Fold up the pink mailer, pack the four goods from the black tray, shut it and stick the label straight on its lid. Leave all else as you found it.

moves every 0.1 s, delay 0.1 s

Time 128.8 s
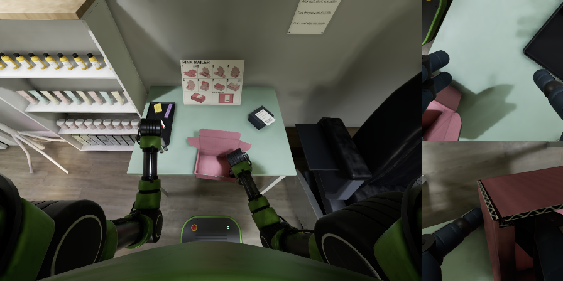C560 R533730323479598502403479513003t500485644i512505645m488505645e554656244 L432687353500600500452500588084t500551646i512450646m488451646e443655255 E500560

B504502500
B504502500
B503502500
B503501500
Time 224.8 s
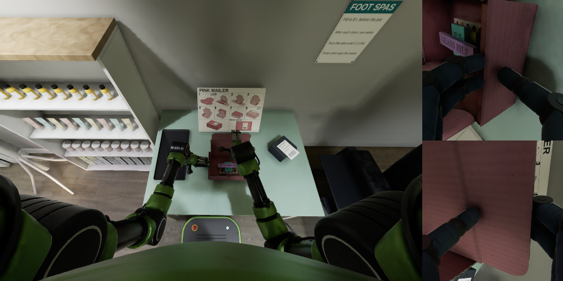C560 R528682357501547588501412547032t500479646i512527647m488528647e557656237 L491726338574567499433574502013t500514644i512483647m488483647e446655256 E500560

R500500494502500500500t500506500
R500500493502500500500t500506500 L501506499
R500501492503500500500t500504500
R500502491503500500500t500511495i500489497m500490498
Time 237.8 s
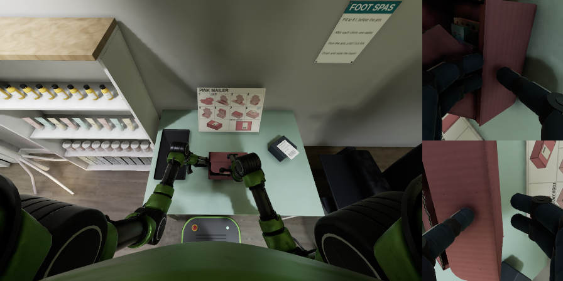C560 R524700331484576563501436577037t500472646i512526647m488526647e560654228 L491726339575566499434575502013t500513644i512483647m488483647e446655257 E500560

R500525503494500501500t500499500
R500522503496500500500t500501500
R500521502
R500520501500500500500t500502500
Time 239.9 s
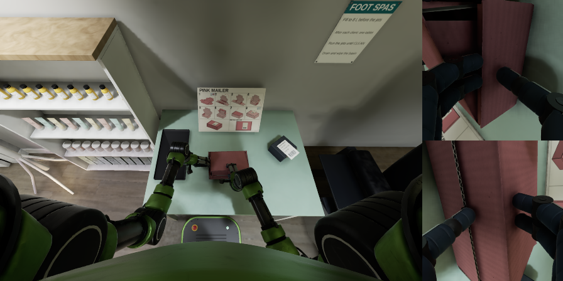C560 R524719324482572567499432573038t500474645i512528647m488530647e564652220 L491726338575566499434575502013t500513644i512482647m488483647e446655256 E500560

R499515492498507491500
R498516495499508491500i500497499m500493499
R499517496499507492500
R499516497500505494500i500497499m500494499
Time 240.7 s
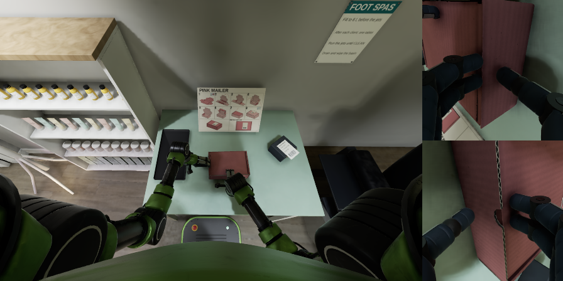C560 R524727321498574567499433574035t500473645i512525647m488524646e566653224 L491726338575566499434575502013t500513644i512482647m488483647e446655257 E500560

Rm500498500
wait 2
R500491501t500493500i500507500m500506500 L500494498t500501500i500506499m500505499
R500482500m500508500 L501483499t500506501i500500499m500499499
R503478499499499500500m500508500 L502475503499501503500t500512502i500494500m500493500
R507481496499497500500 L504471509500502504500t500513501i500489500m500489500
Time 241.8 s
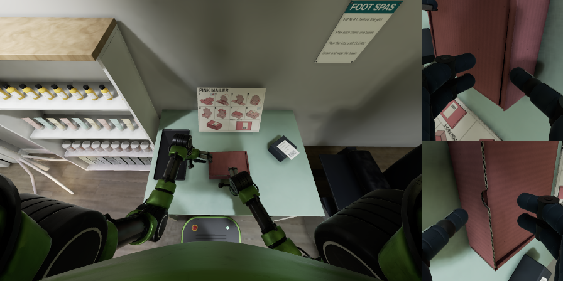C560 R530720320493576565494435576049t500466645i512533646m488533646e564651217 L494714343569572497428569503035t500527645i512474646m488474646e448654262 E500560

R561500505498488503500 L509477516
R566501507499489503500 L505486508
R568501510500490503500
R570501512501490503500
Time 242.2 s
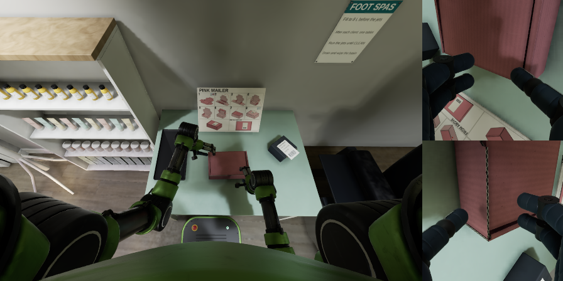C560 R548720321481576562487436576049t500466645i512533646m488533646e551652216 L496707348564577497423564504036t500527645i512474646m488474646e450653266 E500560

R570501514502491503500
R571501516502491503500 L500500500
R571501516503491502500
R571501517503492502500
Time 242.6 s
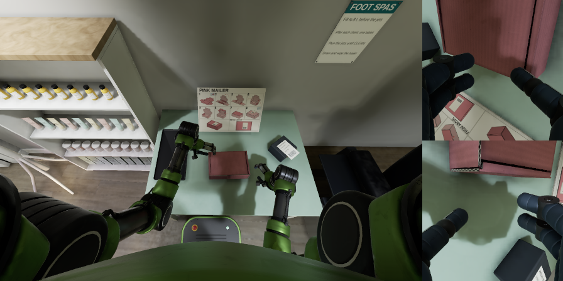C560 R567721325472575561483434573049t500466645i512533646m488533646e546654226 L497707349564577497423564504036t500527645i512474646m488474646e450653267 E500560

R570501517504492502500
R570500517504492502500
R570500517505492502500
R569499517505492501500
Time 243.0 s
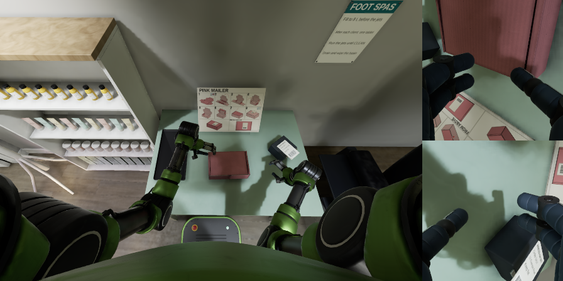C560 R589721331464571561478430568049t500466645i512533646m488533646e552656242 L496707349564577497423564504036t500527645i512474646m488474646e450653266 E500560

R569500517506492501500
R569500516507492500500
R567500515509492500500
R563501514509492499500
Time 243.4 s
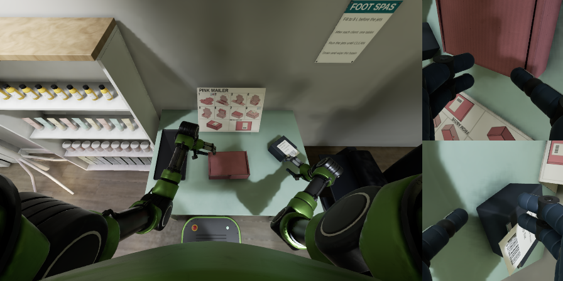C560 R610721337457566561474425561049t500466645i512533646m488533646e567654256 L496707348564577497423564504036t500527645i512474646m488474646e450653266 E500560

R554502512510492498500
R544503510511492498500
R529502506508494498500
hold
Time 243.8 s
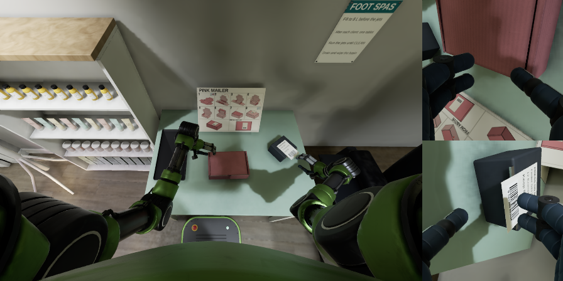C560 R628722341451559564468419550049t500466645i512533646m488533646e583649266 L496707348564577497423564504036t500527645i512474646m488474646e449653266 E500560

hold
hold
hold
hold
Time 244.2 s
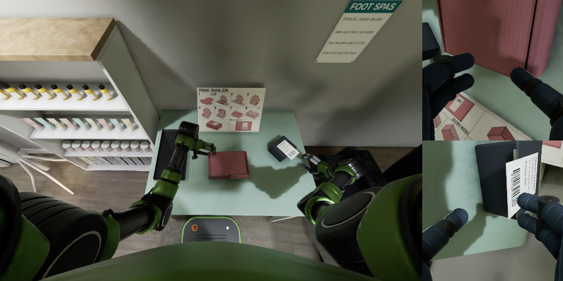C560 R632723342450557565466418546049t500466645i512533646m488533646e588646268 L496707348564577497423564504036t500527645i512474646m488474646e449653266 E500560

hold
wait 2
R498498498
hold
R498498498
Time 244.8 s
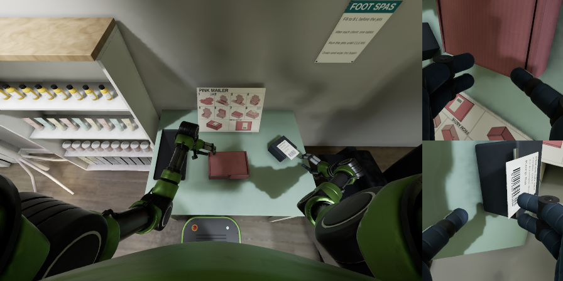C560 R632722342450557565466418546049t500466645i512533646m488533646e587647268 L496707348564577497423564504036t500527645i512474646m488474646e449653266 E500560

hold
hold
R491502507t500504500i500496500m500496500
R483505515t500505500i500495500m500495500
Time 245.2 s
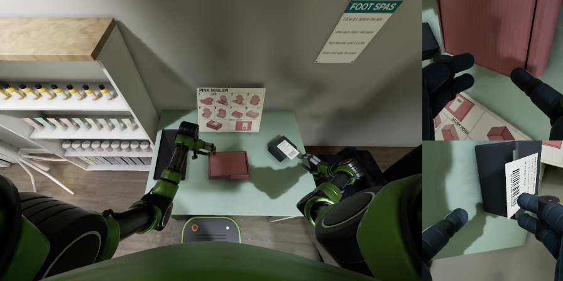C560 R632722342450557565466418546048t500467645i512532646m488533646e587647268 L496707348564577497423564504036t500527645i512474646m488474646e449653266 E500560

R479506520500501499500t500505500
R479504521t500505500i500495500m500495500
R482502520t500505500i500495500m500495500
R484500518501500500500t500505500i500495500m500495500
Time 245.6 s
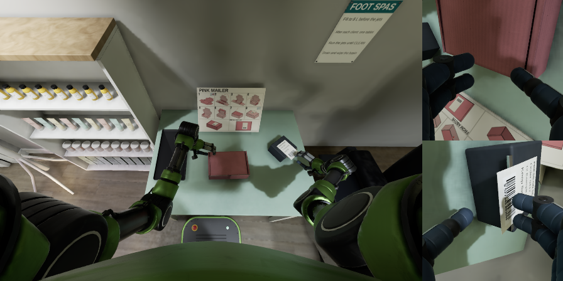C560 R626724348451558565465418546038t500472645i512527646m488527646e585647269 L496707348564577497423564504036t500527645i512474646m488474646e450653266 E500560

R489499512t500505500i500495500m500495500
Rt500505500i500496500m500495500
R497499502t500505500i500496500m500495500
Rt500505500i500496500m500495500
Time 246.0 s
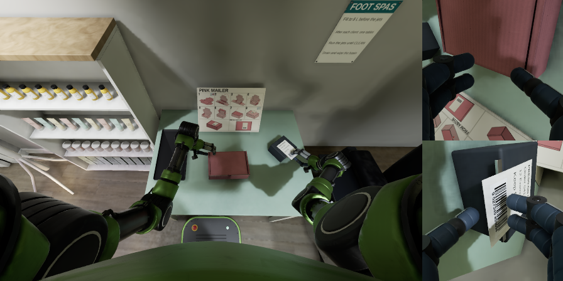C560 R623724352450557565466418546025t500479645i512521646m488521646e584647270 L496707348564577497423564504036t500527645i512474646m488474646e450653266 E500560

Rt500505500i500496500m500495500
Rt500505500i500496500m500495500
Rt500505500i500496500m500495500
Rt500505500i500496500m500495500
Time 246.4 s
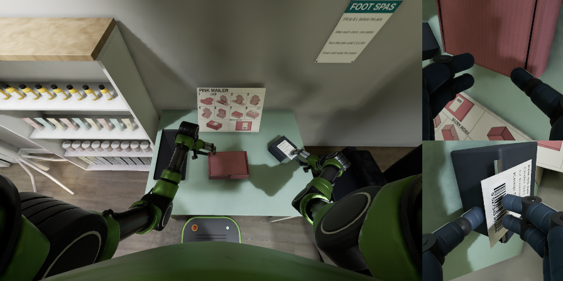C560 R623725352450557565466418546014t500485645i512516646m488515646e584647271 L496707348564577497423564504036t500527645i512474646m488474646e450653266 E500560

Rt500505500i500496500m500495500
Rt500505500i500496500m500495500
Rt500505500i500495500m500495500
Rt500505500i500495500m500495500
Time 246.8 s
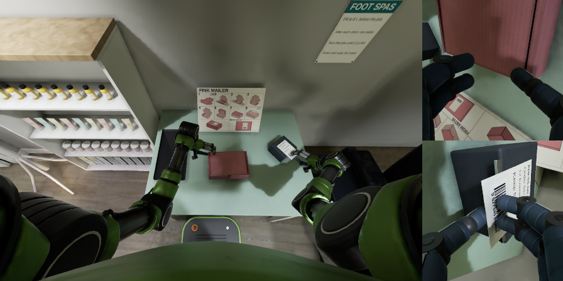C560 R623725352450557565466418546004t500490646i512512646m488510647e584647271 L496707348564577497423564504036t500527645i512474646m488474646e450653266 E500560

Rt500500499i500495500m500500499
R499498499t500502499i500499500m500498499
R500492498502500502500t500513493i500491496m500489495
R501484497506500504500t500525486i500483491m500480491
R502475495510500507500t500530480i500476486m500474486
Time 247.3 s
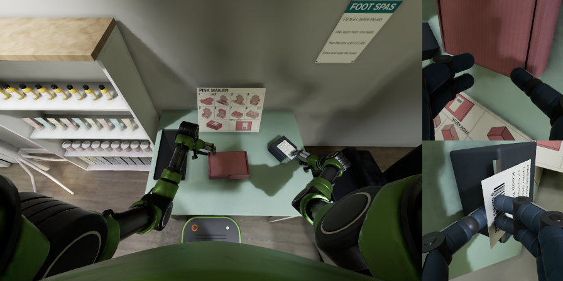C560 R623723352450556566466417545000t500494644i512509646m488509646e584647270 L496707348564577497423564504036t500527645i512474646m488474646e450653266 E500560

R504470492513500509500t500527482i500476486
R506464490516500512500t500524484m500475486
R506461489518500514500t500523485
R508459488519500515500
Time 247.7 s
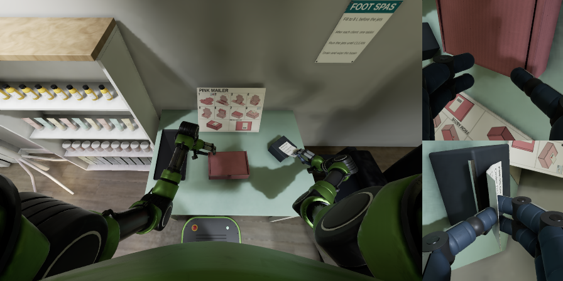C560 R624715351446544572474410535000t500497642i512508646m488508646e584648267 L496707348564577497423564504036t500527645i512474646m488474646e450653266 E500560

R509459487520500515500
R509461486519500513500
R509466486517500511500
R506476489511500508500
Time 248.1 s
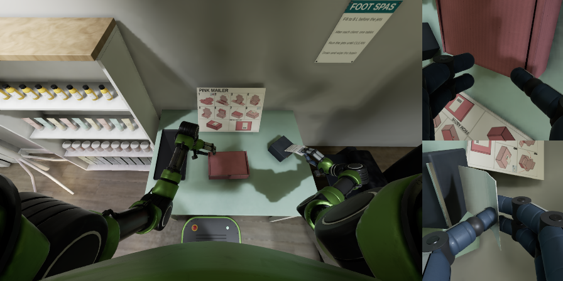C560 R627701347441516579490401513000t500497642i512508646m488508646e588647264 L496707348564577497423564504036t500527645i512474646m488474646e450653266 E500560

hold
R500494497503499502500
hold
Rt500522486i500475486
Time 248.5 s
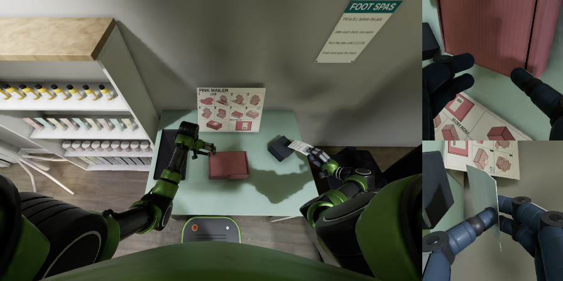C560 R629697345440507580496400506000t500497642i512508646m488508646e589647263 L496707348564577497423564504036t500527645i512474646m488474646e449653266 E500560

hold
R497499499500501500500
R485499499498503499500
R470499500496505499500
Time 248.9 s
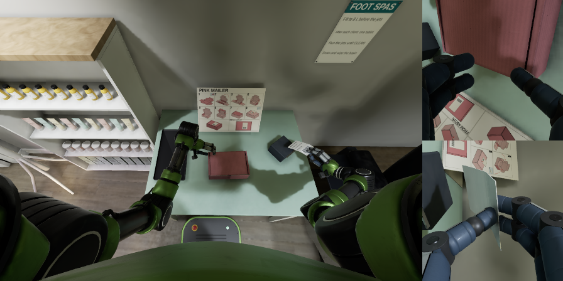C560 R628696345440507580496400505000t500497642i512508646m488508646e588648263 L496707348564577497423564504036t500527645i512474646m488474646e449653266 E500560

R456499501494507498500
R447498501493508497500
R444498501492509497500
R443498501493509497500t500522487i500475485m500474485
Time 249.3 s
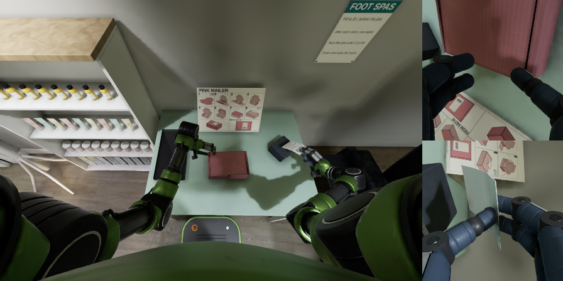C560 R618697346445513583494401512000t500497642i512508646m488508646e575652258 L496707348564577497423564504036t500527645i512474646m488474646e449653266 E500560

R444498500493509498500
R444498500493509498500
R444498500493509498500
R443498501493509497500
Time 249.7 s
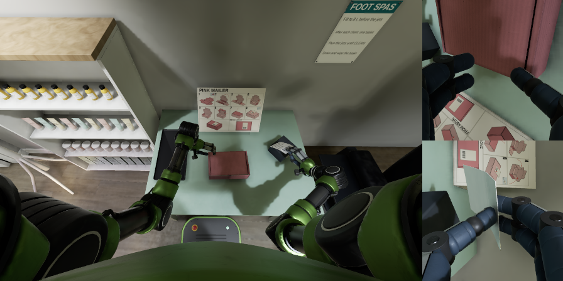C560 R601697347454522586493402521000t500497643i512508646m488507646e558656248 L496707348564577497423564504036t500527645i512474646m488474646e450653266 E500560

R443498501493508497500
R443498501493508497500
R443498500494508498500
R443498500494508498500
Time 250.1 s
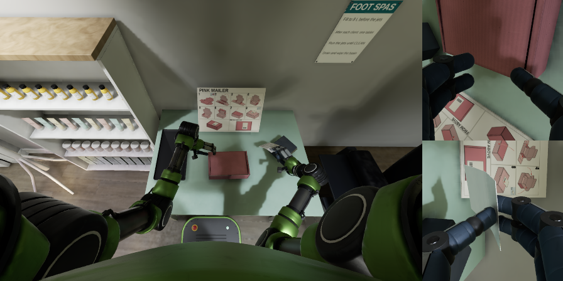C560 R583697348464531588492405530000t500497643i512508646m488507646e548656237 L496707348564577497423564504036t500527645i512474646m488474646e450653266 E500560

R444498500494508498500
R444498501494508498500
R444498501494508498500t500521488
R444498501493508498500
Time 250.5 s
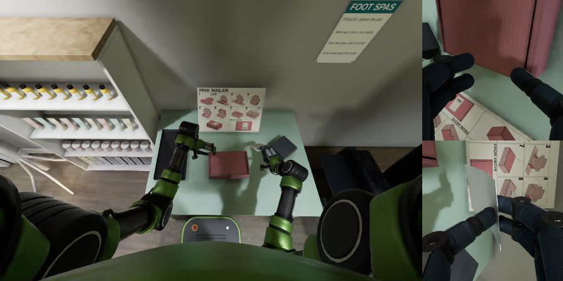C560 R565697348473538588493408538000t500497643i512508646m488507646e546654226 L496707349564577497423564504036t500527645i512474646m488474646e450653267 E500560

R444498501493508498500
R444499501493508498500
R444499501493508497500
R444499501492509497500
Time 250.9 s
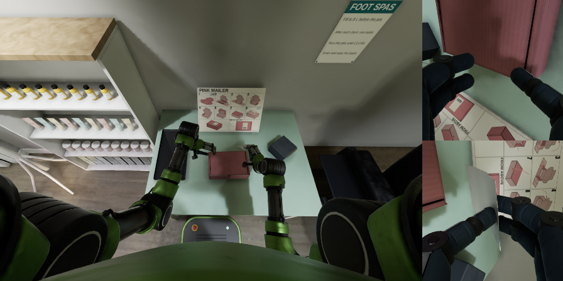C560 R548697349482546587494411545000t500497643i512508646m488507646e553653222 L496707349564577497423564504036t500527645i512474646m488474646e450653267 E500560

R448500502491510497500
R454501502491511497500
R468501501493509498500i500474484
hold
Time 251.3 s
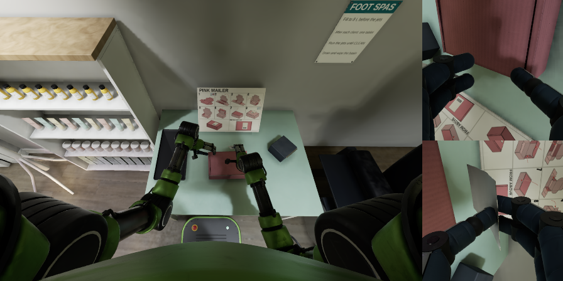C560 R532697350493554584496416554000t500497643i512508646m488507646e558655229 L496707349564577497423564504036t500527645i512474646m488474646e450653267 E500560

hold
R498499498
hold
hold
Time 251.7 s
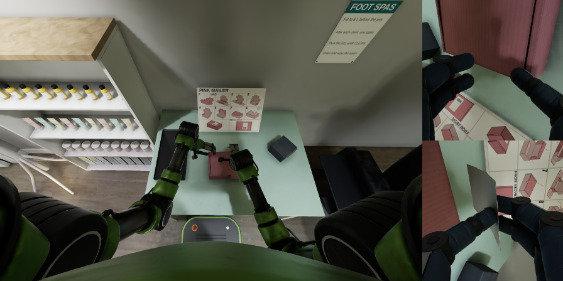C560 R527697349497557582498418557000t500497643i512508646m488507646e558655233 L496707348564577497423564504036t500527645i512474646m488474646e450653266 E500560

R500505496
R500510492
R500513487 L506501499
R500513483t500520489m500474484 L513502499
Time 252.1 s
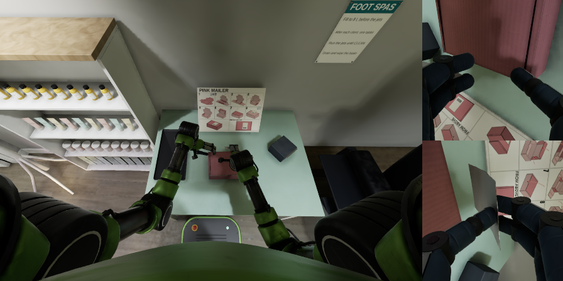C560 R527699348497557582498418557000t500497643i512508646m488507646e559655231 L496707348564577497423564504036t500527645i512474646m488474646e450653266 E500560

R500511480 L520503499
R500511478 L524504499
R500511478500500500500 L528505498
R501513479 L531505499
